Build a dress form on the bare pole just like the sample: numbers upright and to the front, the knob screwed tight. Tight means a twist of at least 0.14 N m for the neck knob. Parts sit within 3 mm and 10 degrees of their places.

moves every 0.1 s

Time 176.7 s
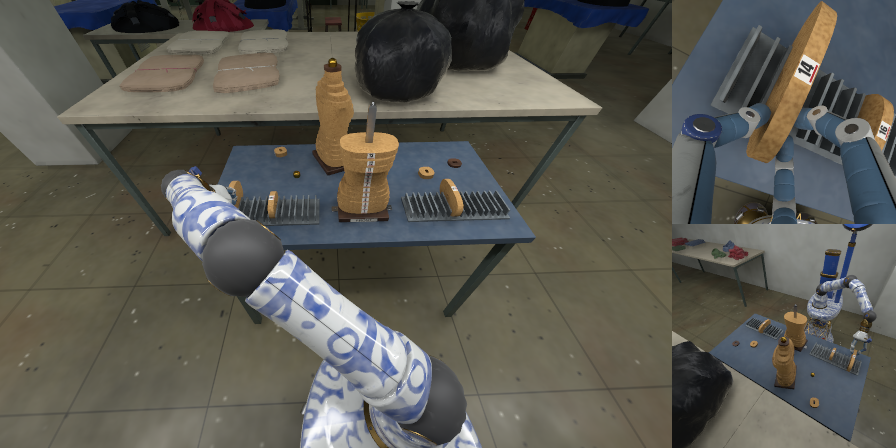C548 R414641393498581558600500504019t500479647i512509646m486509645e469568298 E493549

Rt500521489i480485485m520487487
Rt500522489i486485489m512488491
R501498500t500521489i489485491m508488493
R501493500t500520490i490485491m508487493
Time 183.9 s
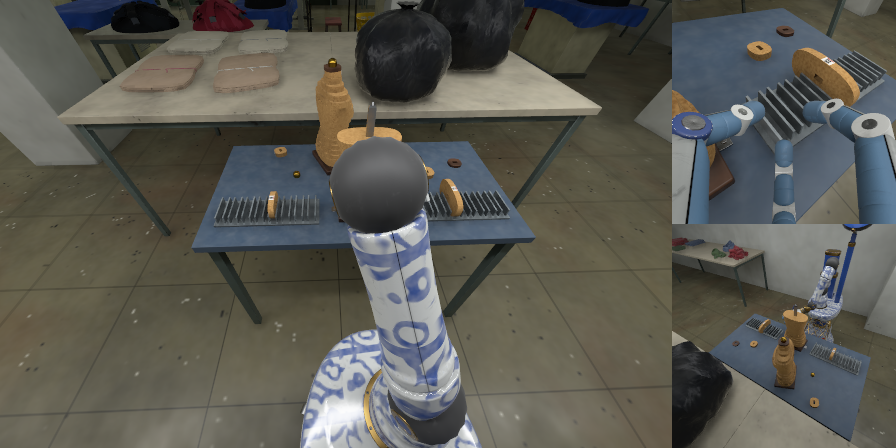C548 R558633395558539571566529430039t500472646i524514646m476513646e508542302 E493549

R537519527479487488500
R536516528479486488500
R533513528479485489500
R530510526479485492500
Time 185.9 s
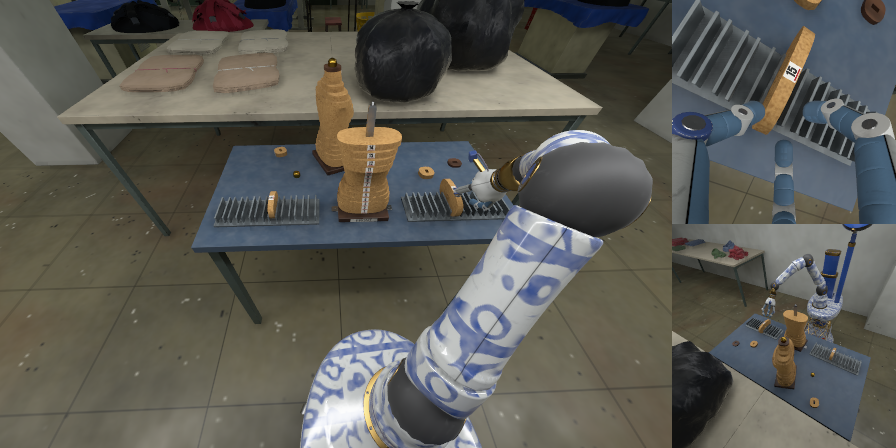C548 R598632399497581559600500504039t500472646i524514646m476513646e559543302 E493549

R499502502
R499506505
R500510507
R500514506
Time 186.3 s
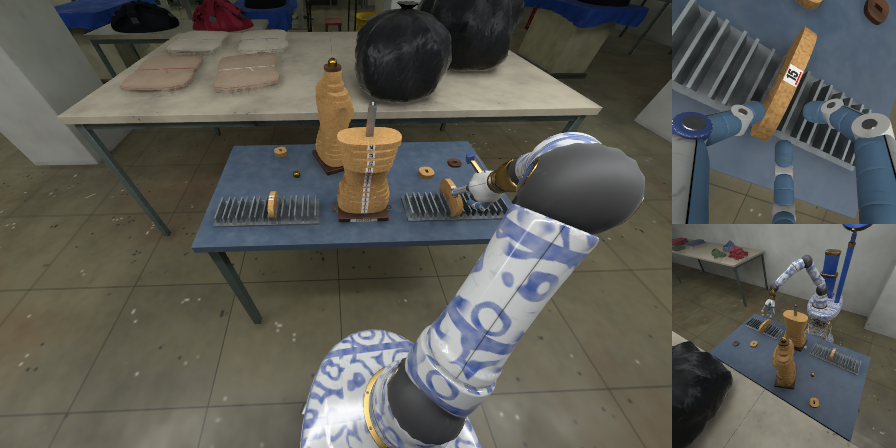C548 R598635401497581559600500504039t500472646i524514646m476513646e560545304 E493549

R500517505
R500517504
R500516504
R500513503500500499500
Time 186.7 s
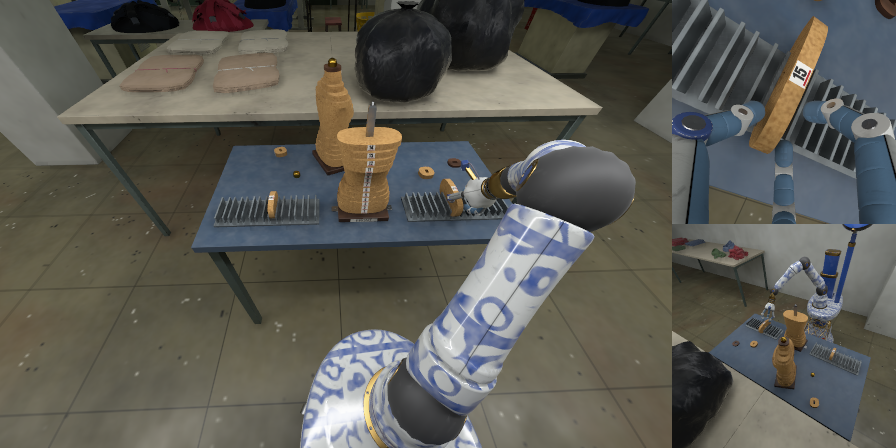C548 R598643403497581559600500504039t500472646i524514646m476513646e563548307 E493549

R500509502
hold
hold
hold
Rt500504500i496497500m504498500
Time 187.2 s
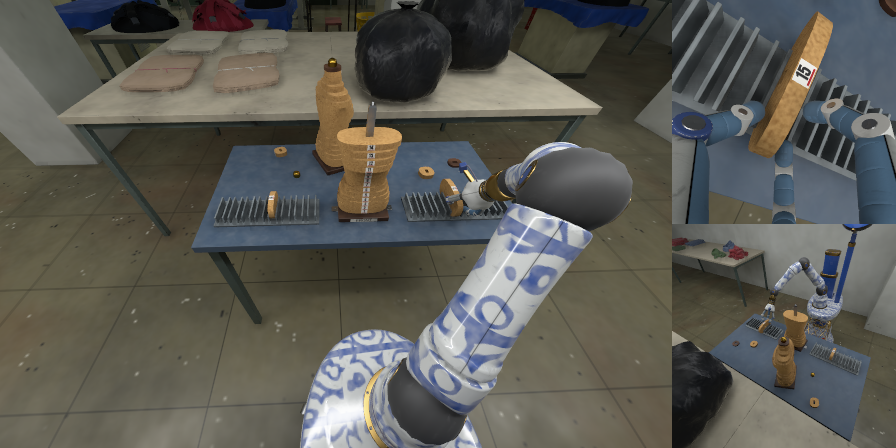C548 R598644403498581559600500504039t500473646i524514646m477513646e563548308 E493549

hold
Rt500504500m504498500
Rt500504500i496498500m504498500
Rt500504500i496498500m504498500
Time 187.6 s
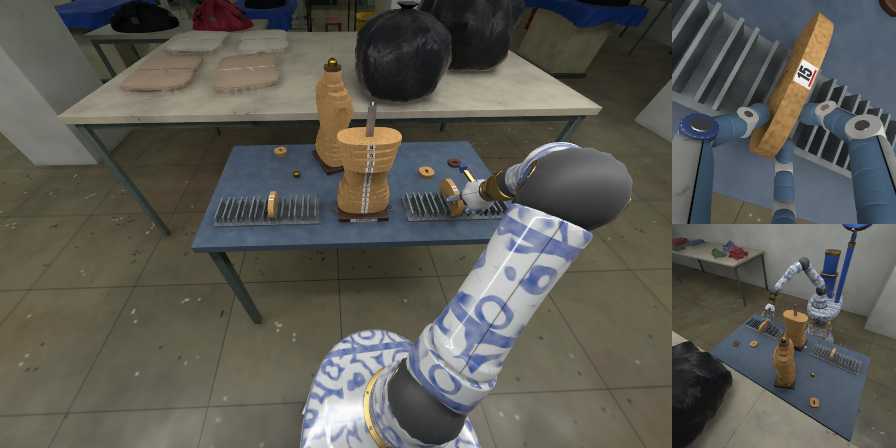C548 R598644403498581559600500504028t500478646i519511647m481511647e563548308 E493549

Rt500504500i496498500m504498500
Rt500499500i496497500m504497500
Ri496497500m500499500
Ri495497500m499500500
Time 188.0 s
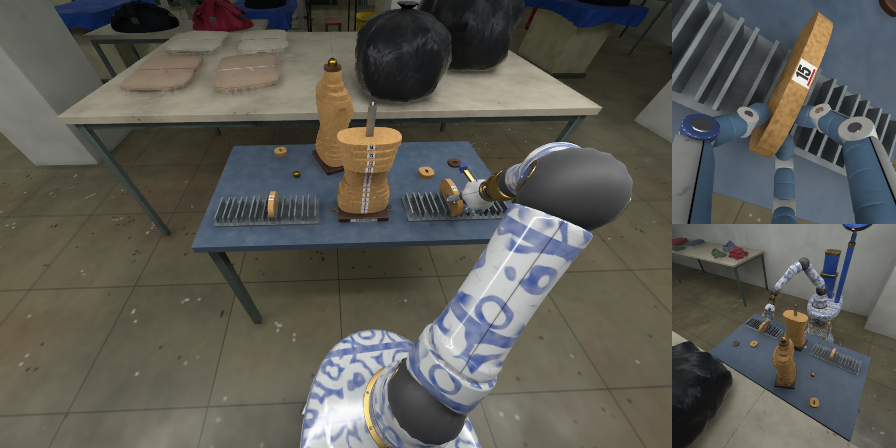C548 R598644403498581559600500504024t500477647i515509647m484509647e563548308 E493549

Ri495497500
Ri495496500
Ri494496499
Ri494495499
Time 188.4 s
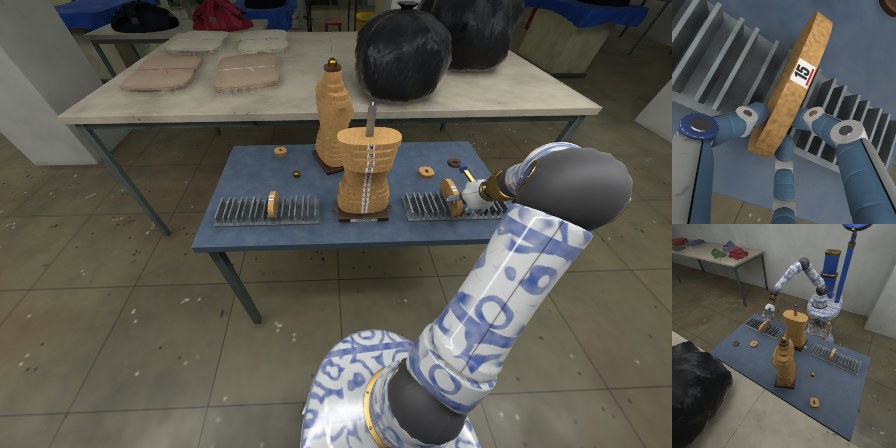C548 R598644403498581559600500504022t500476647i510507648m483510647e563548308 E493549

Ri494495499
Ri494495499
Rt500508497i491493494m509495496
Rt500516493i483488486m518489490
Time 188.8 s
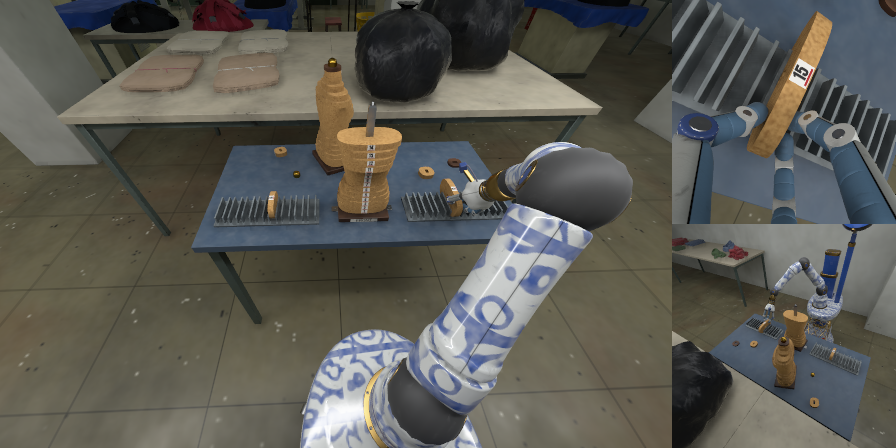C548 R598644403498581559600500504015t500476647i505506647m487508645e563548308 E493549

Rt500522490i478484481m523486485
Ri481485483m517490488
Ri482485485m516490489
hold
hold
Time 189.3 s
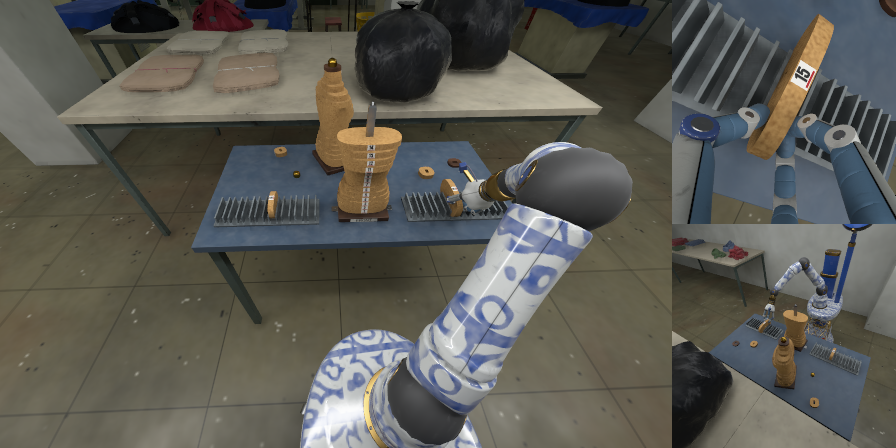C548 R598644403498581559600500504010t500478646i502506645m491506643e563548308 E493549

R500493500
R500484500
R499474501500501500500
R497465503501502499500
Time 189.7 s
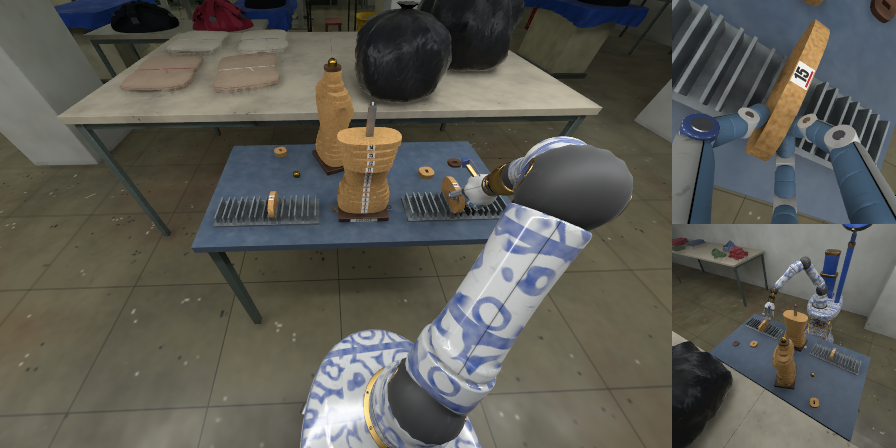C548 R598638403498581559600500504010t500478646i502506645m492506643e561546307 E493549

R493459510502505498500
R490458519503509497500i483484485
R485459530506514495500
R481461538509517494500
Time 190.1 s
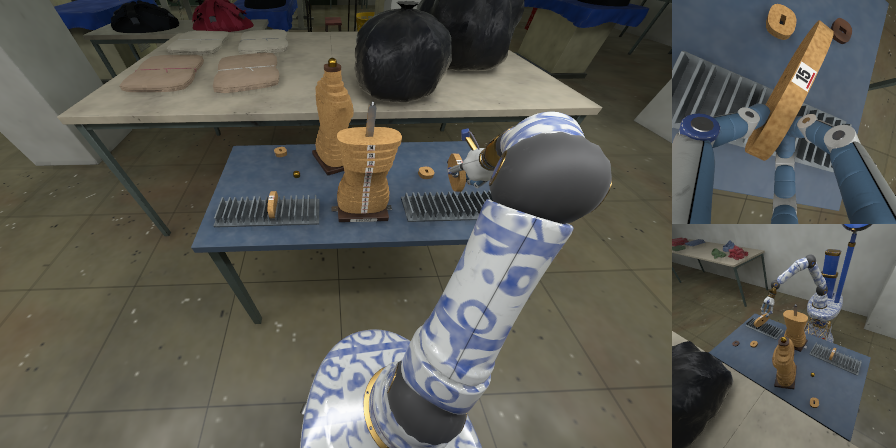C548 R594620412510577562599495490010t500478646i502506645m491506643e550542306 E493549

R480467543513518494500
R480473545517518494500
R480479542521517495500
R481482537524515496500t500520490i484483485
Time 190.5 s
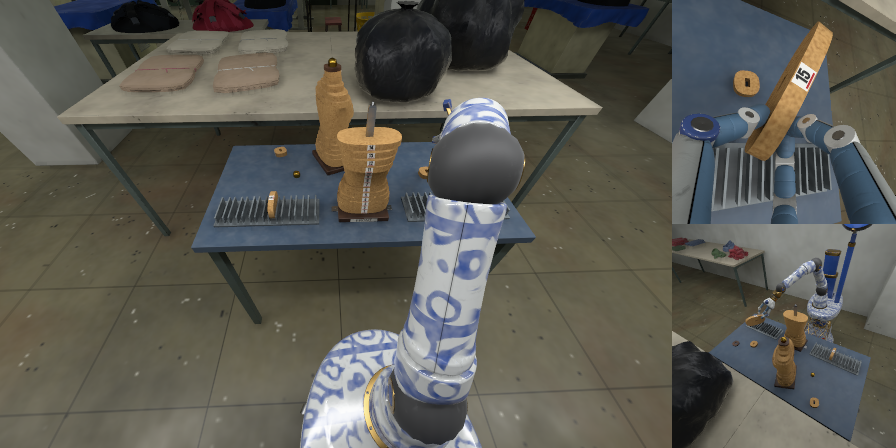C548 R586607431533560573593494464010t500478646i502506645m491506643e534544314 E493549

R482484528525512498500
R481483519526510501500
R482479508526507504500
R482475500526505508500
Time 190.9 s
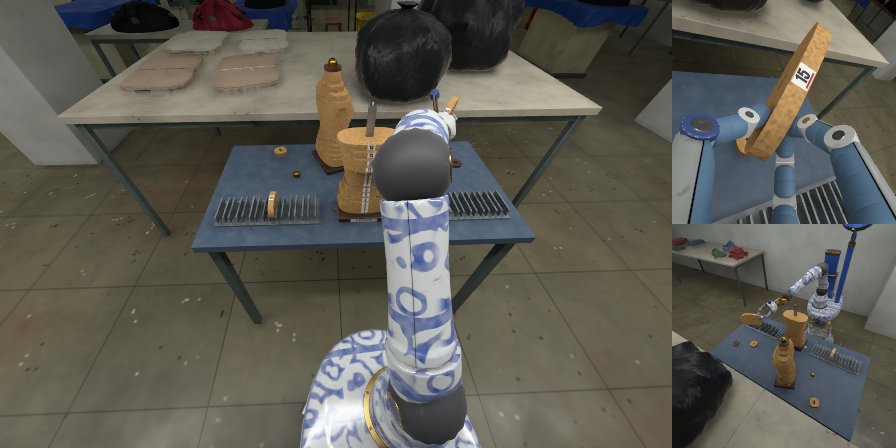C548 R578598440543531585586512451010t500478646i502506645m491506643e521548317 E493549

R480470492525504512500
R477466488523504514500
R475463485521504516500i485483486
R473461484520503517500
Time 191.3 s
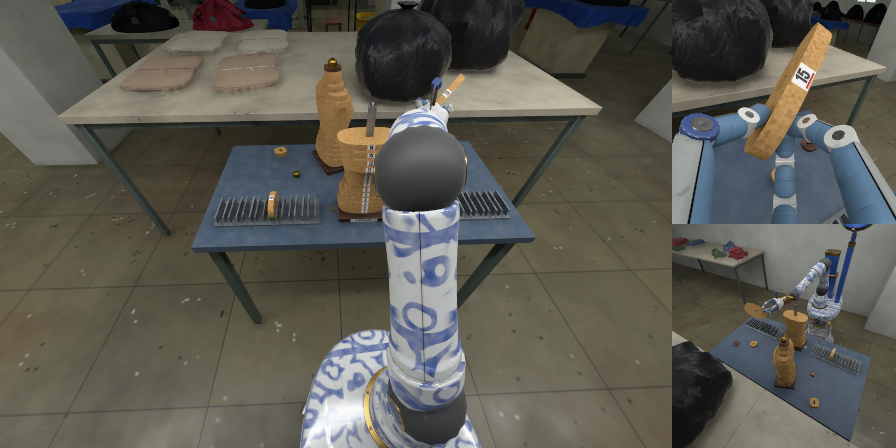C548 R568582435545510589577546456010t500478646i502506645m491506643e520542308 E493549

R471459482520503518500
R469459481520503519500
R467460480519503519500
R465460478519503519500
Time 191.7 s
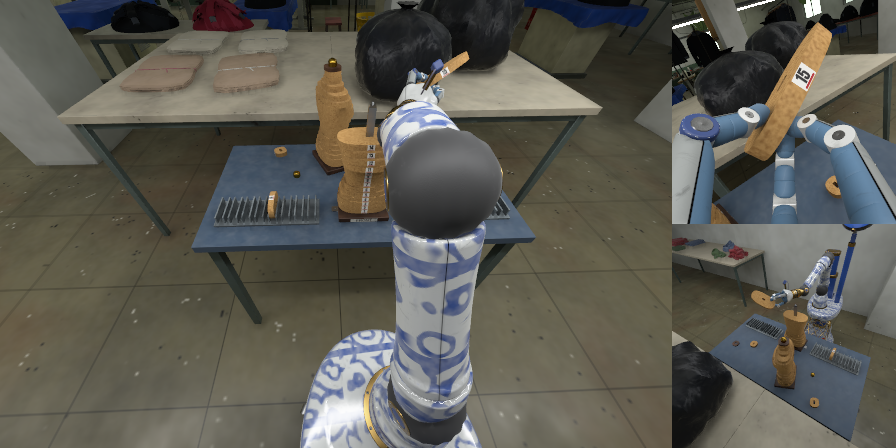C548 R555564426548496588558577472010t500478646i502506645m491506643e520536295 E493549

R459465478517503520500
R454471477516503521500
R449484478514504520500i486482486
R446496479512504518500
